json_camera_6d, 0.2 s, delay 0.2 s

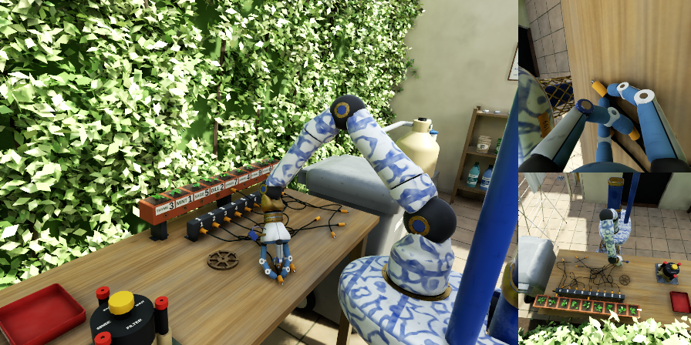R 58 298 950, 9 97 -24, -21 25 95, 22, tips 0 29 102, 13 6 146, -13 6 146. Base. Camera 602, 4 -95 -32
{"arm": {"position": [0.058, 0.298, 0.950], "rotation": [-0.974, 0.037, -0.225, -0.209, 0.250, 0.945], "gripper": 0.022, "thumb": [0.000, 0.029, 0.102], "index": [0.013, 0.006, 0.146], "middle": [-0.013, 0.006, 0.146]}, "base": [0.000, 0.000, 0.000]}

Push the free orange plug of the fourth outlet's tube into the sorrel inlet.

{"arm": {"position": [0.058, 0.299, 0.951], "rotation": [-0.974, 0.036, -0.225, -0.209, 0.253, 0.945], "gripper": 0.012, "thumb": [0.000, 0.029, 0.102], "index": [-0.008, -0.004, 0.131], "middle": [0.009, -0.004, 0.131]}, "base": [0.000, 0.000, 0.000]}
